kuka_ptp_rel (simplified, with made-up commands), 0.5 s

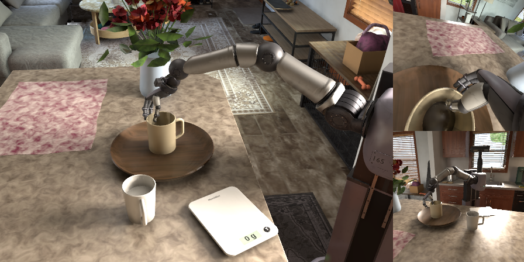R joints 161 55 -49 53 -11 -39 40, 345 -724 114, 44 18 -88, -6 -97 -23, 30, tips 13 17 105, 18 60 106, 3 60 105, -10 60 102. Torso joints 779. Camera 1137 114 789, -66 -53 -54, -63 78 1

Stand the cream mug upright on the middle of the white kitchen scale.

PTP_REL {A1 -1.85, A2 -0.19, A3 -0.30, A4 -0.04, A5 2.92, A6 0.64, A7 -1.39}
GRIP(9.0)
SET_thumb({thumb_x 0.4, thumb_y 11.6, thumb_z -2.9})
SET_index({index_x 0.0, index_y -8.1, index_z -1.8})
SET_middle({middle_x 0.0, middle_y -4.2, middle_z -1.4})
SET_ring({ring_x 0.0, ring_y -5.1, ring_z 0.1})
